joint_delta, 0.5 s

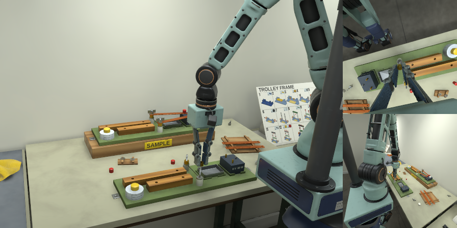R joints -44 18 2 133 -2 29 49, 268 247 114, 1 0 -100, 2 100 0, 15. Torso joints 375. Base. Camera -573 757 627, 85 -40 -35, -41 -91 4

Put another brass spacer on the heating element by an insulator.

R504537500499502468494494 B500500500
